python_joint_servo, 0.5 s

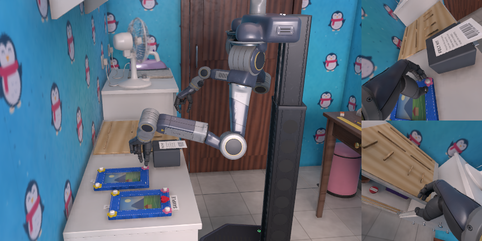R joints -56 -44 74 113 51 -60 -14, 354 -374 88, 0 0 -100, 100 9 0, 27, tips 15 26 124, 24 67 125, 6 68 125, -10 40 66, -22 39 59. L joints 53 20 -49 90 47 -83 -60, 458 189 51, 1 0 -100, -51 86 0, 20, tips 14 -28 125, 24 -63 126, 6 -63 125, -10 -41 59, -21 -41 53. Torso joints 622. Base. Camera 186 1383 640, 10 -94 -33, -99 -10 0
right.servo_j([-0.976, -0.771, 1.292, 1.968, 0.887, -1.044, -0.250])
right.gripper.move(0.027)
right.move_thumb(0.015, 0.026, 0.124)
right.move_index(0.024, 0.067, 0.125)
right.move_middle(0.006, 0.068, 0.125)
right.move_ring(-0.010, 0.040, 0.066)
right.move_little(-0.022, 0.039, 0.059)
left.servo_j([0.926, 0.341, -0.858, 1.567, 0.826, -1.455, -1.049])
left.gripper.move(0.020)
left.move_thumb(0.014, -0.028, 0.125)
left.move_index(0.024, -0.063, 0.126)
left.move_middle(0.006, -0.063, 0.125)
left.move_ring(-0.010, -0.041, 0.059)
left.move_little(-0.021, -0.041, 0.053)
torso.move(0.622)
base.move(0.000, 0.000, 0.000)

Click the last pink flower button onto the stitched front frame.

right.servo_j([-1.230, -0.594, 1.213, 2.026, 0.622, -1.114, -0.095])
right.move_thumb(0.015, 0.025, 0.124)
right.move_index(0.024, 0.068, 0.125)
right.move_middle(0.006, 0.067, 0.125)
right.move_little(-0.021, 0.039, 0.060)
left.servo_j([1.224, 0.261, -0.664, 1.630, 0.926, -1.573, -1.250])
left.gripper.move(0.023)
left.move_thumb(0.015, -0.028, 0.124)
left.move_index(0.023, -0.065, 0.126)
left.move_middle(0.006, -0.066, 0.125)
left.move_ring(-0.010, -0.040, 0.064)
left.move_little(-0.022, -0.040, 0.057)
torso.move(0.621)
